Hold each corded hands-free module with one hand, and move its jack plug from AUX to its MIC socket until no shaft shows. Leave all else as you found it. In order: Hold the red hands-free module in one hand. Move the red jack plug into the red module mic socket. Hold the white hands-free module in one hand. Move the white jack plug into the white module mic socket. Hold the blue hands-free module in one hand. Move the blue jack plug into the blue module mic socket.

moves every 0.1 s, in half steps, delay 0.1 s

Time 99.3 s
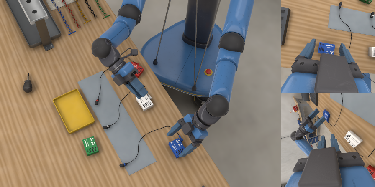C560 R499843448564552444449584520020e484848549 L528862406443577471455500589082e584832498

L500520500
L499532502
L499536502
L500530500
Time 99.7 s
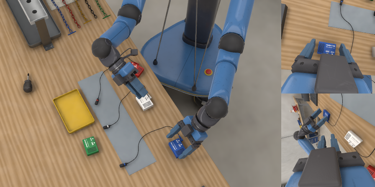C560 R499843448564552444449584520020e484848549 L527867406443577471455500589082e584833499

L500516500
L501506502
hold
hold
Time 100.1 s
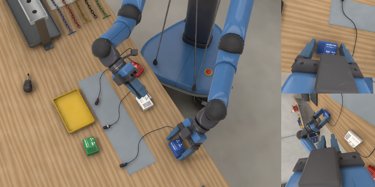C560 R499843448564552444449584520020e484848549 L527870406443577471455500589082e584835499

L500500500500500500460
L500500500500500500460
L500498500500500500460
hold
L500498500500500500460
